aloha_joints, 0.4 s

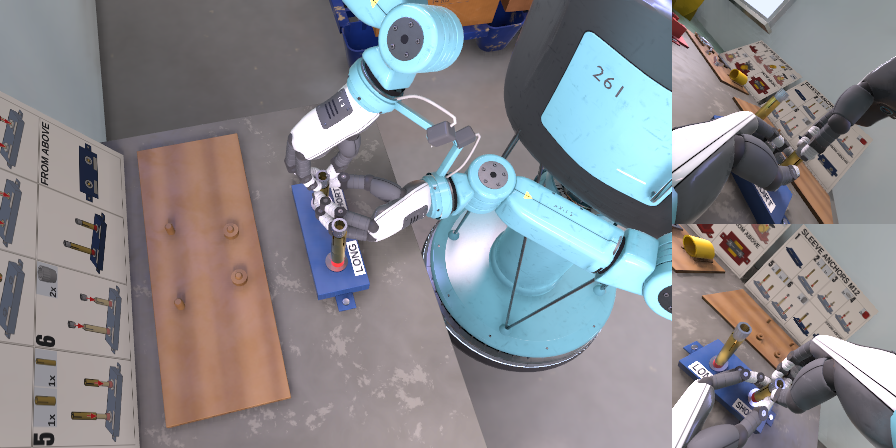R joints 107 50 -104 135 51 -95 112, 461 -217 98, 0 -1 -100, 90 -44 1, 6, tips 13 36 124, 25 59 125, 6 56 125. L joints 29 -6 -71 85 -69 -45 172, 460 -211 62, 43 -90 0, -90 -43 0, 12, tips 16 -33 124, 22 -60 125, 4 -60 125. Torso joints 228. Base. Camera 722 67 720, -32 -32 -89, -74 68 3
[0.509, -0.098, -1.246, 1.490, -1.201, -0.787, 2.994, 0.12, 0.016, -0.033, 0.124, 0.022, -0.060, 0.125, 0.004, -0.060, 0.125, 1.866, 0.871, -1.808, 2.351, 0.899, -1.666, 1.952, 0.07, 0.013, 0.036, 0.124, 0.025, 0.059, 0.125, 0.006, 0.056, 0.125, 0.228, 0.000, 0.000, 0.000]

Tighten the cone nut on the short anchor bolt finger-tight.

[0.509, -0.099, -1.247, 1.490, -1.201, -0.788, 2.992, 0.14, 0.016, -0.032, 0.124, 0.021, -0.061, 0.125, 0.004, -0.062, 0.125, 1.866, 0.865, -1.807, 2.345, 0.901, -1.670, 1.955, 0.08, 0.013, 0.034, 0.124, 0.025, 0.060, 0.125, 0.006, 0.056, 0.125, 0.228, 0.000, 0.000, 0.000]
